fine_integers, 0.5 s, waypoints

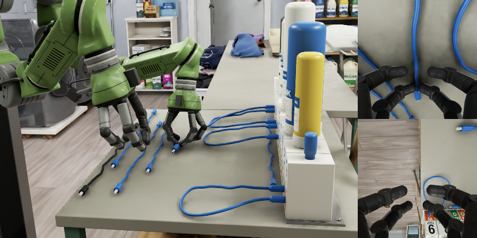R 478 -406 168, 30 0 -95, 0 100 0, 26, tips 18 -21 130, 18 21 130, -18 16 147, -18 -16 147. L 491 24 12, -7 -27 -96, 97 -24 0, 26, tips 18 21 131, 18 -21 130, -18 -9 144, -18 9 144. Base. Camera 709 -1188 463, -17 94 -29, 98 17 -4
47819,-40614,16787,-7,28400,23,2643,1842,-2135,13045,1842,2108,13045,-1842,1641,14675,-1842,-1647,14665,49090,2363,1230,23238,18246,-3269,2634,1842,2111,13074,1842,-2123,13050,-1842,-892,14350,-1842,867,14358,0,0,0

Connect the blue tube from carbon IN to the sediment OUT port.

47796,-40614,16797,-10,28403,10,2631,1843,-2082,13060,1842,2143,13107,-1842,1675,14686,-1842,-1639,14670,50770,5004,9458,20260,21155,-2808,2613,1842,2119,13101,1842,-2084,13048,-1842,568,13635,-1842,-720,13559,12,1,-3
